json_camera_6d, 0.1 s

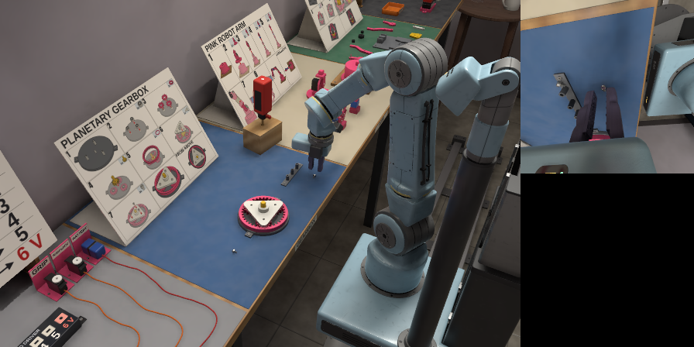R 165 -20 1406, 1 78 63, 91 26 -33, 16. Base. Camera 900, -1 -78 -62
{"arm": {"position": [0.165, -0.020, 1.406], "rotation": [0.417, -0.572, 0.706, 0.909, 0.256, -0.330], "gripper": 0.016}, "base": [0.000, 0.000, 0.000]}

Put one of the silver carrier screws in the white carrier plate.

{"arm": {"position": [0.164, -0.009, 1.414], "rotation": [0.433, -0.568, 0.700, 0.901, 0.266, -0.342], "gripper": 0.015}, "base": [0.000, 0.000, 0.000]}
